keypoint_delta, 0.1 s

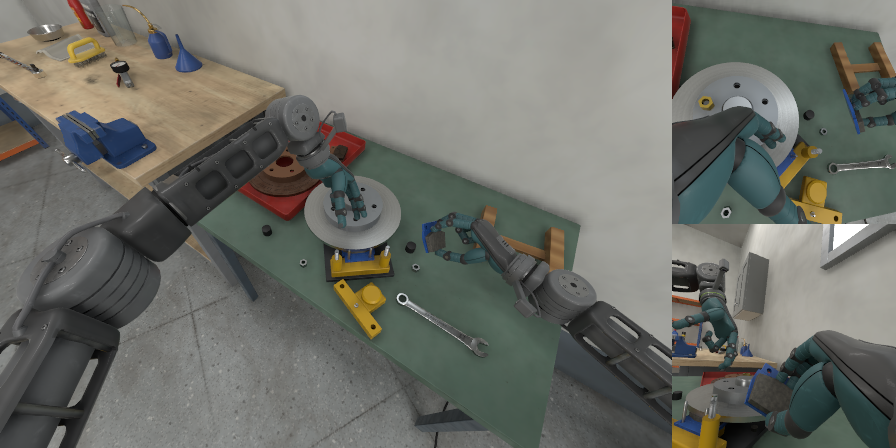R 225 492 334, -71 59 39, -13 -65 75, 35, tips 16 21 124, 23 71 125, 6 71 125, -10 43 56. L 33 443 359, 28 64 -72, -39 -61 -69, 96, tips 15 9 124, 24 -103 125, 6 -104 125, -10 -40 66. Base. Camera 623, 0 79 61, 100 0 0

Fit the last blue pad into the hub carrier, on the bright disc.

R501498477483471520494487496t503526493i499486497m500488496r500500500 L498504492523481498520486495t500500500i500500500m500500500r500500500 B500500500
